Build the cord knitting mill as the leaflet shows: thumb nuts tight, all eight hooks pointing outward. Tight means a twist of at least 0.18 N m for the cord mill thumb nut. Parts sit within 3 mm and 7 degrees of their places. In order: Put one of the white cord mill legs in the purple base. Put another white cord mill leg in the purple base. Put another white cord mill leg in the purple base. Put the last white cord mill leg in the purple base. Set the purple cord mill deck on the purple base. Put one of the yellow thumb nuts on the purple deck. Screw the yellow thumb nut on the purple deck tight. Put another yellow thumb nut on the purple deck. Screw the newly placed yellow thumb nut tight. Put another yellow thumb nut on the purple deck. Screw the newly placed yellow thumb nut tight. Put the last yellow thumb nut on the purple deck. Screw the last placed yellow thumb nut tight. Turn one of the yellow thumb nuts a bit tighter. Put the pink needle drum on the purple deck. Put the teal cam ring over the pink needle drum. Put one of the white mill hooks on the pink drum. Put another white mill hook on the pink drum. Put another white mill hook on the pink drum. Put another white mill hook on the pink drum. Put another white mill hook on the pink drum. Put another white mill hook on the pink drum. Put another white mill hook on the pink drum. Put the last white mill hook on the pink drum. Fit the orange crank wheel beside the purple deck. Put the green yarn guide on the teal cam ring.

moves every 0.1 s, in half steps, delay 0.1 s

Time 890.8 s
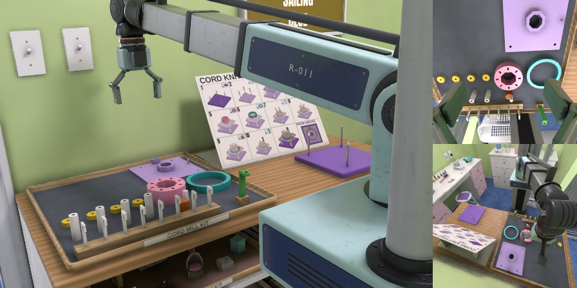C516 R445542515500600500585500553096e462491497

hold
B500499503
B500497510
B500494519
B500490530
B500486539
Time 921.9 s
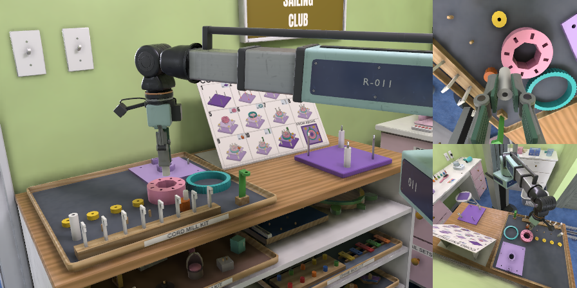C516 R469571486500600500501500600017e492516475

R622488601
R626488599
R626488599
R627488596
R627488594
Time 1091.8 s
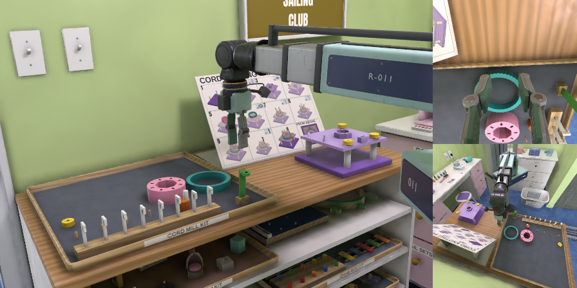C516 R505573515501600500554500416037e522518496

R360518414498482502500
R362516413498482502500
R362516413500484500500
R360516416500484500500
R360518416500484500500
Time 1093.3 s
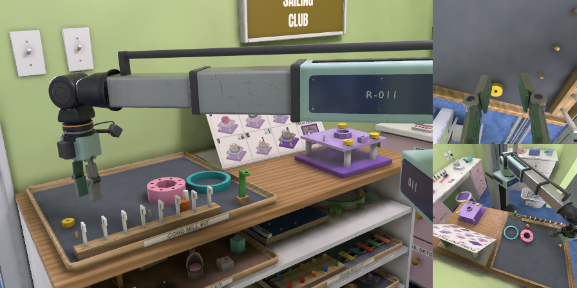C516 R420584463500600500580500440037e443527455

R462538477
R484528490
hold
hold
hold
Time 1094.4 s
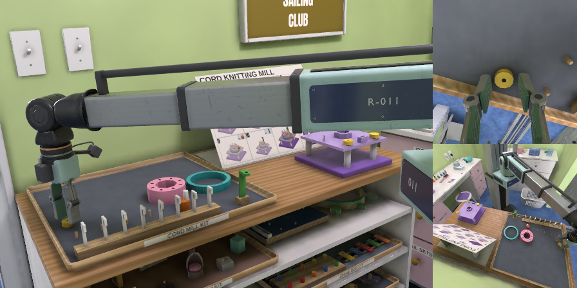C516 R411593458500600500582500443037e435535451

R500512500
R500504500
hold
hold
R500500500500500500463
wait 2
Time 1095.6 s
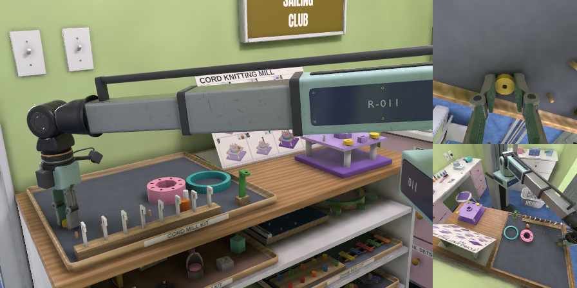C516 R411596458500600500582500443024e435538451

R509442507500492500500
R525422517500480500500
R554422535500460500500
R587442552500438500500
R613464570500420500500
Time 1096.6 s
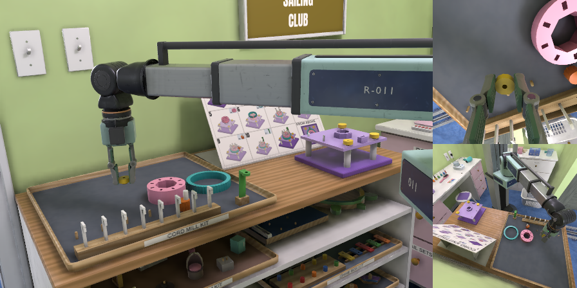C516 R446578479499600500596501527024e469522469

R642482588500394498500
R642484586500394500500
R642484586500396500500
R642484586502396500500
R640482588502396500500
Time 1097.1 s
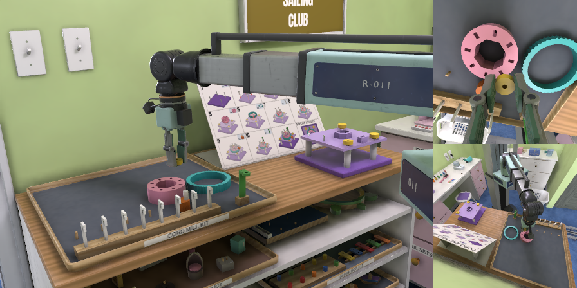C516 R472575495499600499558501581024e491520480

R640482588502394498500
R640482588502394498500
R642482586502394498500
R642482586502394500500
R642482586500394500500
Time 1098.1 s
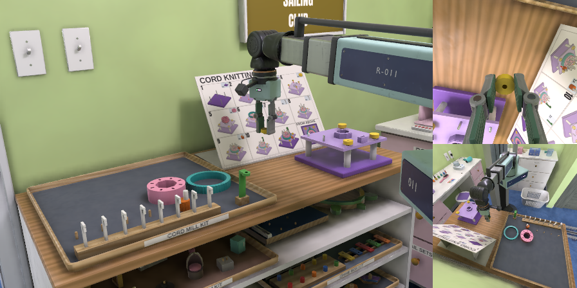C516 R531568531500600500423500564024e542514509

R636484585500398500500
R625486577502406500500
R607492567502420500500
R582504551502438498500
R556520534500458498500
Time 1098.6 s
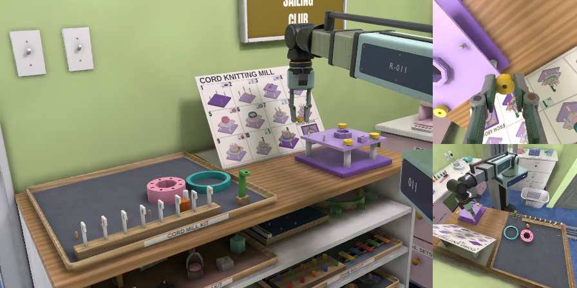C516 R559565548499600500400499499024e567511525

R531524520500476498500
R513518508
hold
hold
hold
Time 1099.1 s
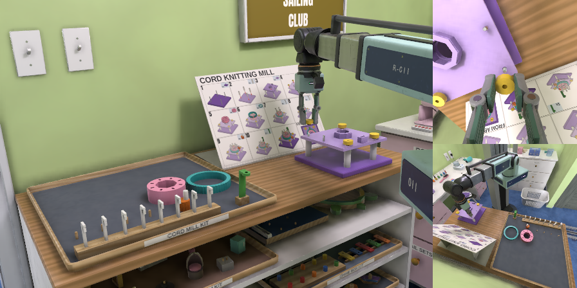C516 R563568551500600500401500489024e570514527

hold
R500516500502500500500
R500532500
R500540500
R500536500
R500528500
R500522500500508500500
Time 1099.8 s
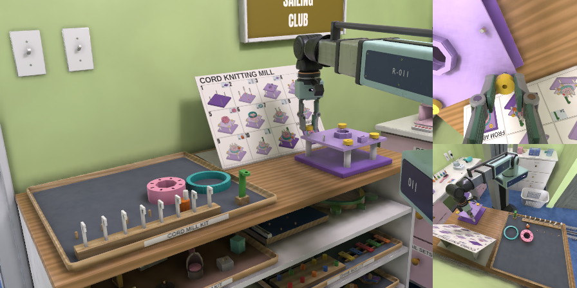C516 R563574551500600501401500489024e570519527

R500514500500546500500
R500506500500592500500
R500502500500628502500
R500502500500642502500
R500502500502648502500
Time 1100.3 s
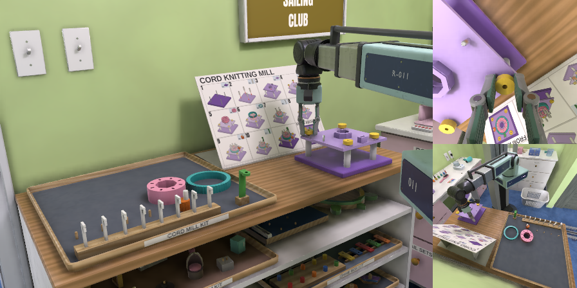C516 R563576551501600500404501528024e569521527

R500502500502648502500
R500502500502650502500
R500502500502648502500
R500502500502648502500
R500502500500648500500
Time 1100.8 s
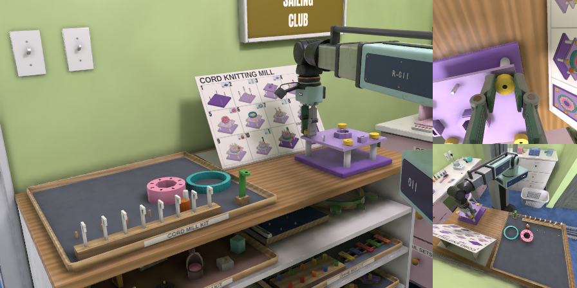C516 R563576551500600500477500597024e570521527

R500502500500650500500
R500500500500650500500
R500500500502650502500
R500500500502650502500
R500500500500648500500
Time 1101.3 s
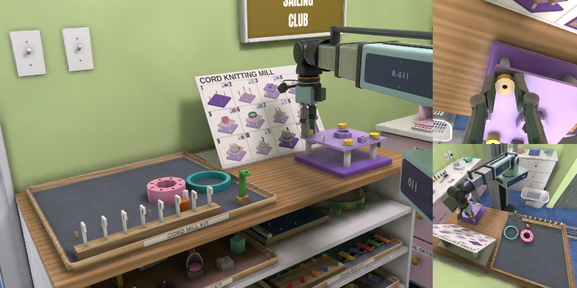C516 R563577551500600500580500559024e570521527

R500500500500648500500
R500500500500648500500
R500500500502650502500
R500500500500650502500
R500500500500650500500
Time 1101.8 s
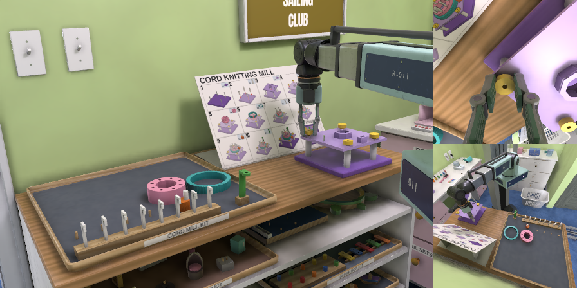C516 R563577551500600500591500459024e570521527

R500500500500648500500
R500500500500648500500
R500500500502648502500
R500500500500650500500
R500500500500650500500
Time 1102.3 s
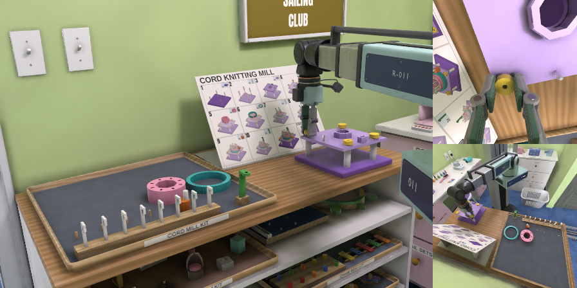C516 R563577551500600500520500402024e570521527

R500500500502650500500
R500500500502648500500
R500500500500640500500
R500500500500602500500
hold
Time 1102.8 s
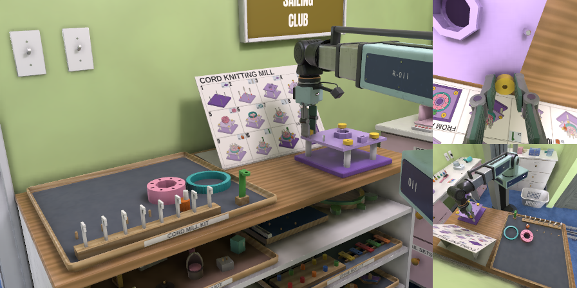C516 R563577551500600500425500434024e570521527

R500500500502522500500
hold
hold
hold
R500500500500500500510
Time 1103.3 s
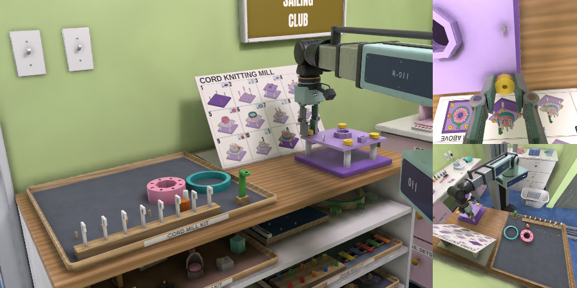C516 R563577551500600500411500455024e570521527

hold
hold
hold
R500500500500476500500
R500500500500430500500
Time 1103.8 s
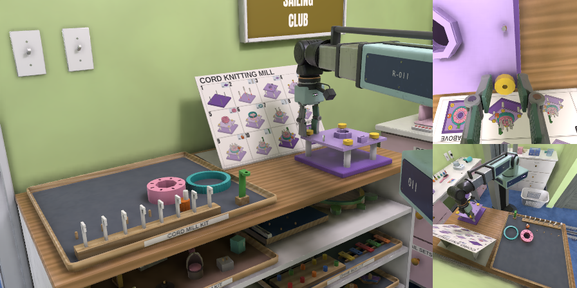C516 R563577551500600500411500455034e570521527

R500500500500388500500
R500500500500364500500
R500500500500358500500
R500500500500356500500
R500500500500354500500
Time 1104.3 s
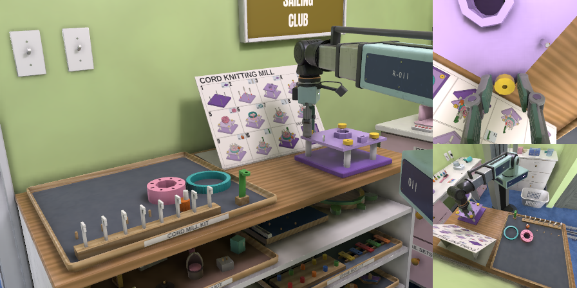C516 R563577551500600500480500402034e570521527

R500500500500354500500
R500500500500354500500
R500500500500354500500
R500500500500354500500
R500500500500354500500
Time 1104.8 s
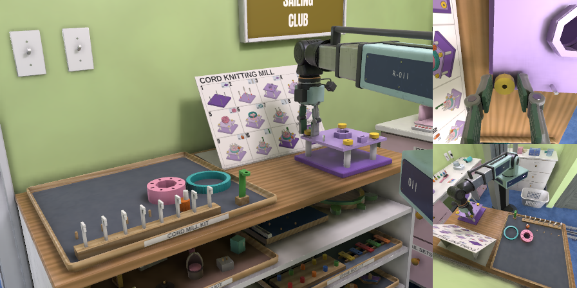C516 R563577551500600500575500433034e570521527

R500500500500354500500
R500500500500354500500
R500500500500354500500
R500500500500354500500
R500500500500354500500
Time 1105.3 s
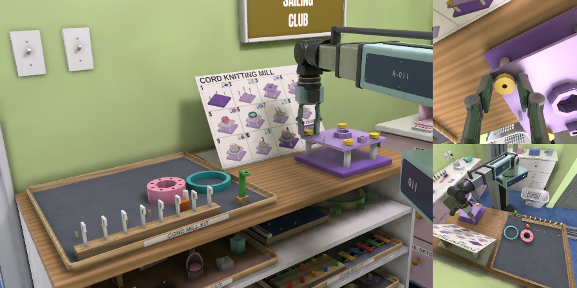C516 R563577551500600500598500521034e570521527

R500500500500354500500
R500500500500352500500
R500500500500352500500
R500500500500354500500
R500500500500354500500
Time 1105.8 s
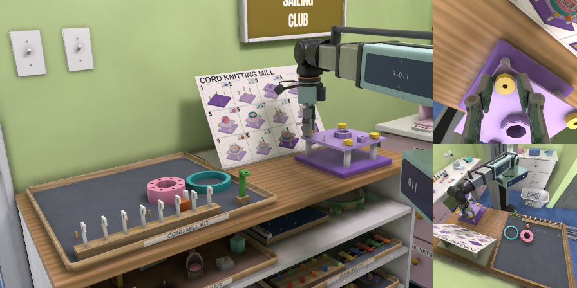C516 R563577551500600500521500598034e570521527

R500500500502354500500
R500500500502354500500
R500500500500354500500
R500500500500354500500
R500500500500354500500
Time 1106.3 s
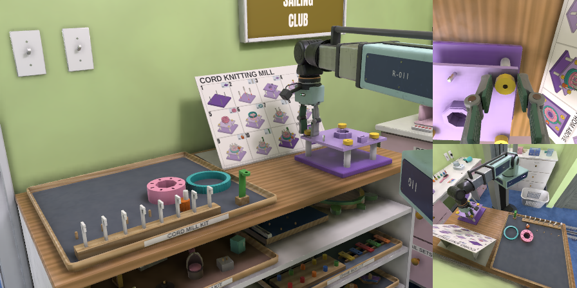C516 R563577551500600500427500568034e570521527

R500500500500354500500
R500500500500378500500
R500500500500422500500
hold
hold
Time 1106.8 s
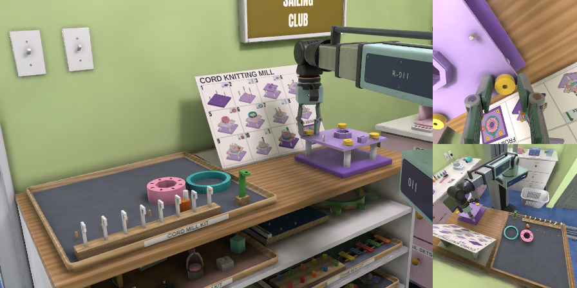C516 R563577551500600500400500501034e570521527

hold
hold
R500500500500500500466
hold
hold
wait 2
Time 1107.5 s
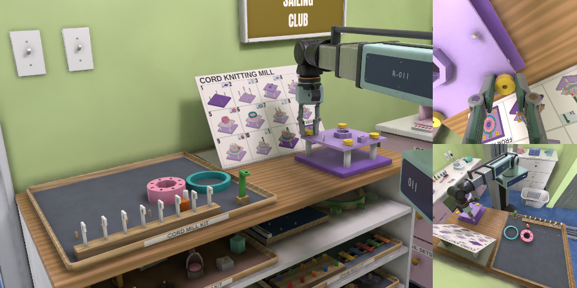C516 R563577551500600500400500499026e570521527

hold
R500500500500508500500
R500500500500546500500
R500500500500592500500
R500500500500626500500
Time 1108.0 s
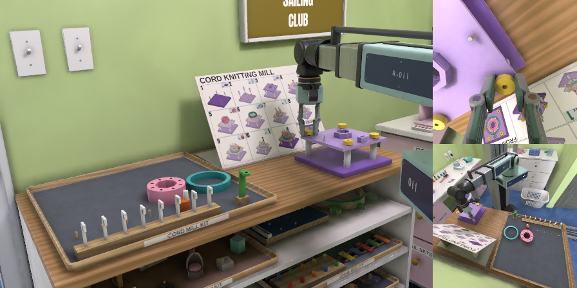C516 R563577551500600500401500511026e570521527

R500500500500640500500
R500500500500644500500
R500500500500646500500
R500500500500646500500
R500500500500646500500
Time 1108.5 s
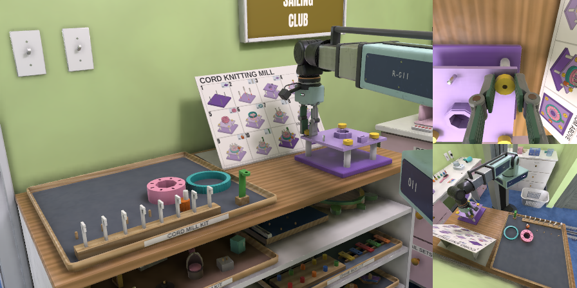C516 R563577551500600500455500589026e570521527

R500500500500646500500
R500500500500648500500
R500500500500648500500
R500500500500646500500
R500500500500646500500
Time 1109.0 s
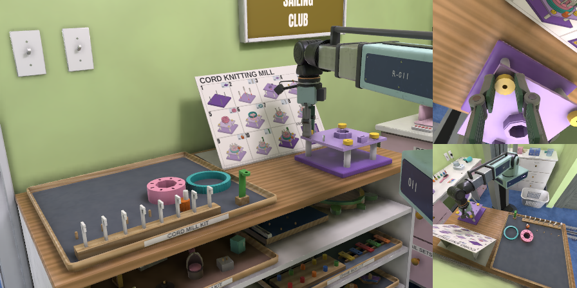C516 R563577551500600500555500584026e570521527

R500500500500646500500
R500500498500646500500
R500500498500646500500
R500500498500646500500
R500500498500646500500
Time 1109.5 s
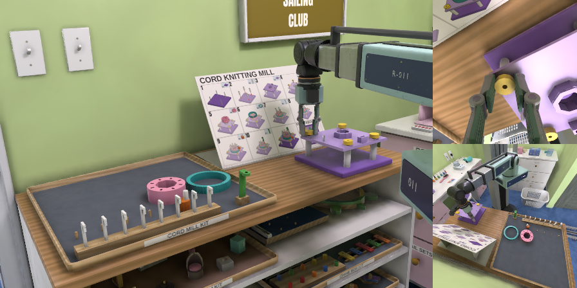C516 R563577551500600500599500485026e570521527

R500500498500646500500
R500500498500646500500
R500500498500648500500
R500500498500648500500
R500500498500646500500
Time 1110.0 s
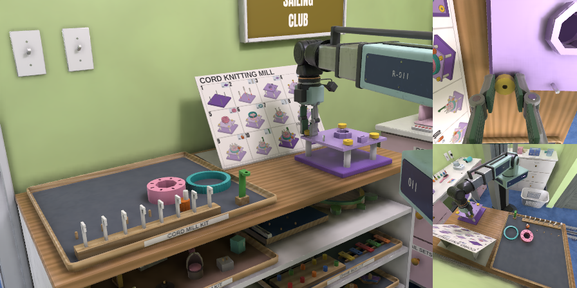C516 R563577551500600500546500411026e570521527

R498500498500646500500
R498500500500646500500
R498502500500646500500
R498502500500646500500
R498502500500640500500
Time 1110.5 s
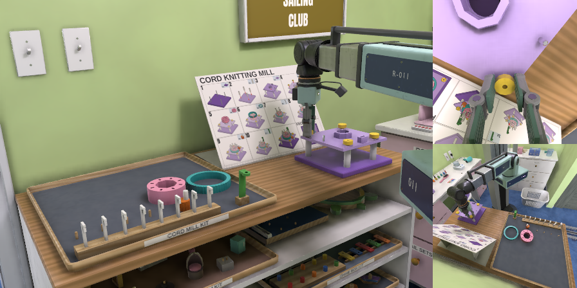C516 R563577551500600500447500415026e570521527

R498502500502600500500
R500500500502556500500
hold
hold
hold
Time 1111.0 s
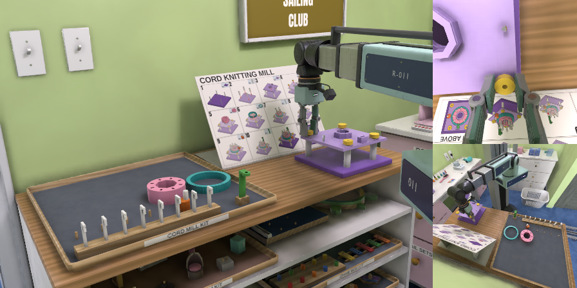C516 R563577551500600500411500455026e570521527

R500500500500500500500
R500500500500500500510
R500500500500500500508
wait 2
R500500500
hold
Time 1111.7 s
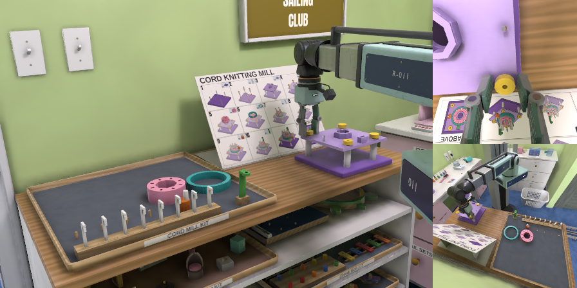C516 R563577551500600500411500455034e570521527

R500500500500474500500
R500500500500430500500
R500500500500390500500
R500500500500366500500
R500500500500358500500
R500500500500354500500
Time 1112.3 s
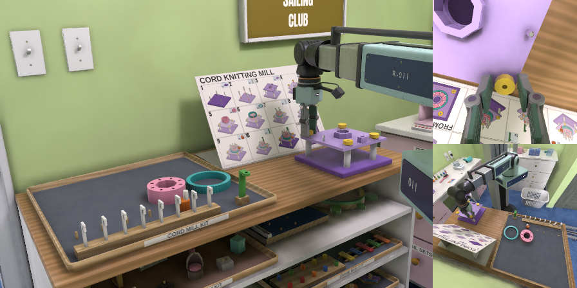C516 R563577551500600500451500413034e570521527

R500500500500354500500
R500500500500354500500
R500500500500354500500
R500500500500354500500
R500500500500354500500
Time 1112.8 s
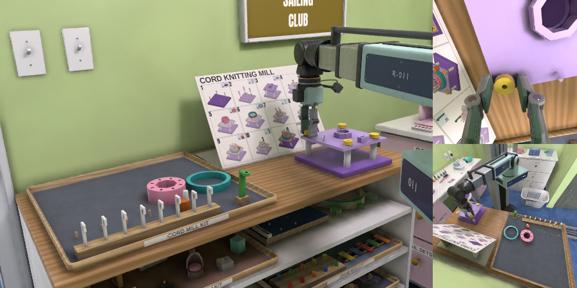C516 R563577551500600500541500409034e570521527

R500500500500354500500
R500500500500354500500
R500500500500354500500
R500500500500354500500
R500500500500352500500
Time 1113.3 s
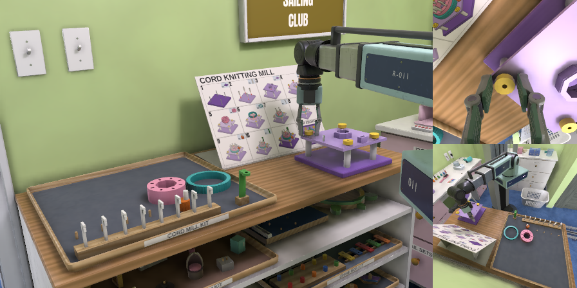C516 R563577551500600500599500489034e570521527

R500500500500352500500
R500500500500354500500
R500500500500354500500
R500500500500354500500
R500500500502354500500
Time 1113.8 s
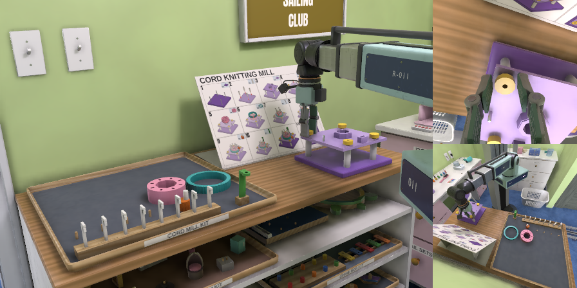C516 R563577551500600500559500581034e570521527

R500500500502354500500
R500500500500354500500
R500500500500354500500
R500500500500354500500
R500500500500354500500
